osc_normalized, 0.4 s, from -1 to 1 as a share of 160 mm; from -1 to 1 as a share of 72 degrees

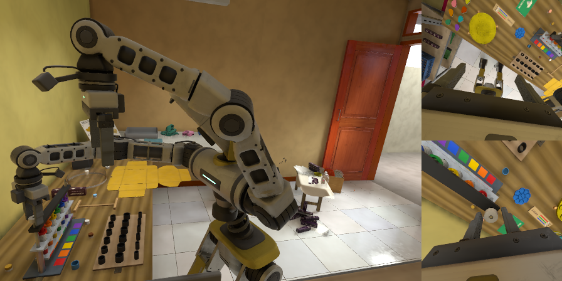R 596 -274 211, 1 0 -100, -50 87 -1, 42. L 440 78 531, 0 0 -100, 0 -100 0, 110. Base. Camera 517 573 693, -55 -79 -27, -83 56 7

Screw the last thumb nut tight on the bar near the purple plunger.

[-0.001, -0.001, 0.034, 0.000, 0.000, 0.000, 0.24, 0.000, 0.000, 0.000, 0.000, 0.000, 0.000, -1.00, 0.000, 0.000, 0.000]
